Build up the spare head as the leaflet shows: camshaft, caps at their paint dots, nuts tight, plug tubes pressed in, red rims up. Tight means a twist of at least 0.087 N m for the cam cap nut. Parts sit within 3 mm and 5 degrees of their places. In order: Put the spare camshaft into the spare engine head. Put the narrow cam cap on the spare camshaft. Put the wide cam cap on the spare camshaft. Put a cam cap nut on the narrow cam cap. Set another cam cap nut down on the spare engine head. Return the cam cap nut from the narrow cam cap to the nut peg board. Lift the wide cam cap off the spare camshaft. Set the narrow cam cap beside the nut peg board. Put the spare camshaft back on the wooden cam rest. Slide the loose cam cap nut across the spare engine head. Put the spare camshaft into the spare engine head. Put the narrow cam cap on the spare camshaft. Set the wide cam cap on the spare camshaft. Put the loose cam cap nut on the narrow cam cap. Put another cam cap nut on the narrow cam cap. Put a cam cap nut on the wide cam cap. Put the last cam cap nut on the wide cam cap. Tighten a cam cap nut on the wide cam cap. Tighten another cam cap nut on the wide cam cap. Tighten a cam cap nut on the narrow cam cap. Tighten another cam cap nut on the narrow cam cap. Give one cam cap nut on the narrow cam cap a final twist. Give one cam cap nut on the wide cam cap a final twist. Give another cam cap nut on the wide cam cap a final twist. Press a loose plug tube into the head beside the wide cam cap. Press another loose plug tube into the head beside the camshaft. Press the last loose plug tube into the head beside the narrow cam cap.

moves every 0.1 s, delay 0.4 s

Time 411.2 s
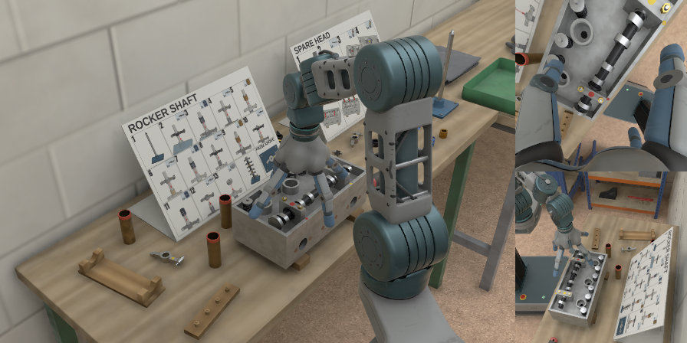C534 R520683496499600502560502420160t500410658i622500639m500590658r376500638e547584437

R500501500502476502500t500511500m500489500e511500500
R500501500502476502500t500510500m500489500
R500501500502475502500t500511500m500489500
R500500500503475502500t500511500m500489500
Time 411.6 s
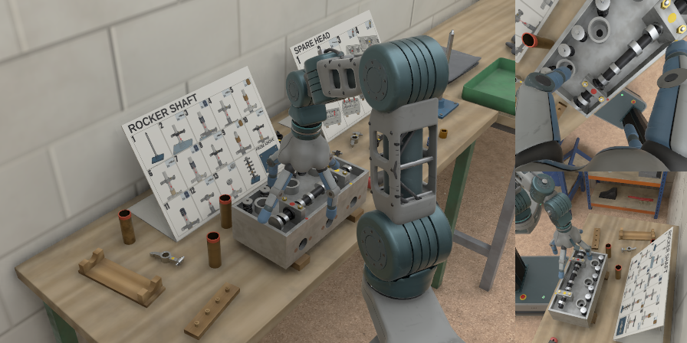C534 R520682496496600503581505442131t500426658i624500638m500576658r376500638e550584437

R500500500503476502500t500511500m500489500
R501500500503476502500t500512500m500489500
R500501500503476502500t500512495m500488500
R499501500504476502500t500513484m500488492
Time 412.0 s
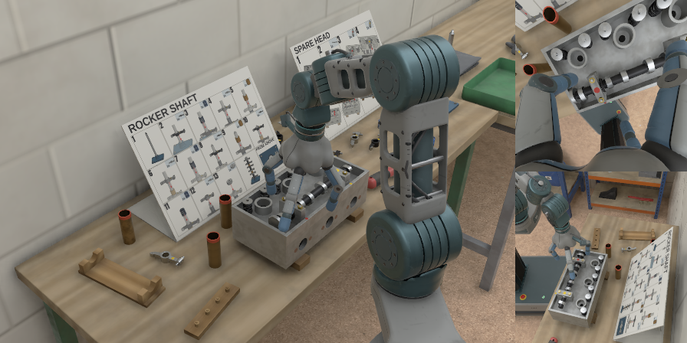C534 R519682496492600504597509476104t500439658i624500638m500563658r376500638e554584437

R500501500504476502500t500511478m500487482
R500501499504476502500t500512476m500488475
R500501500504476501500t500511484m500488476
R500501500505476501500t500511491m500489484
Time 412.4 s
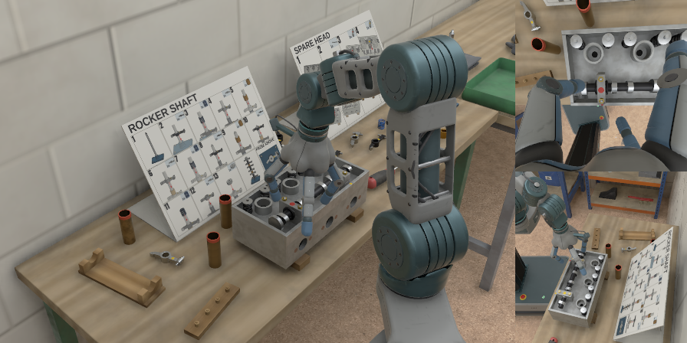C534 R519683497487599505599512512076t500455655i624500638m500550658r376500638e556584437

R500502500505476501500t500509497m500489492
R500502500505476501500t500512499m500491497
R500503500505476501500t500505500m500487499
R500503500506476501500t500505500m500495500
